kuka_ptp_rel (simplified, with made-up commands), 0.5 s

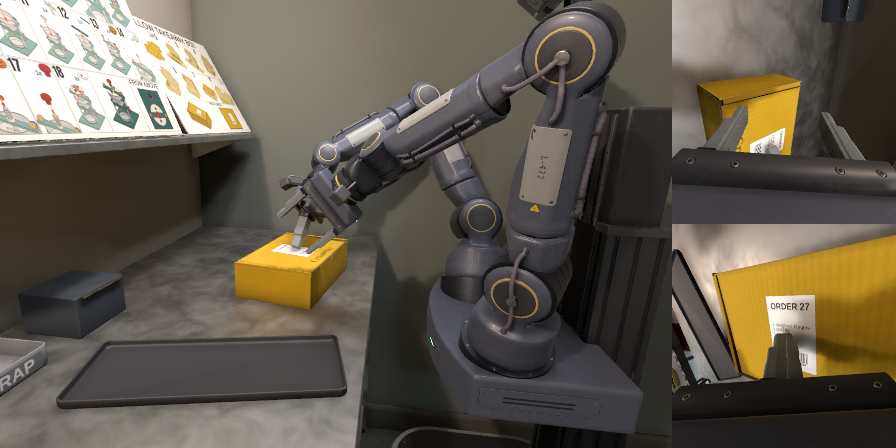R joints -2 26 16 101 3 39 24, 489 -37 97, 20 52 -83, -16 -82 -55, 0. L joints -31 5 -2 124 111 -28 -23, 457 94 163, 72 -14 -68, 67 -12 74, 79. Torso joints 355. Base. Camera 290 839 365, 12 -96 -24, -99 -13 3

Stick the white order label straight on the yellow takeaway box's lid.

R: PTP_REL {A1 -0.74, A2 -3.20, A3 0.51, A4 6.23, A5 0.62, A6 -3.19, A7 0.88}
L: PTP_REL {A1 8.47, A2 -0.74, A3 -2.18, A4 -9.77, A5 27.41, A6 -2.94, A7 -35.48}
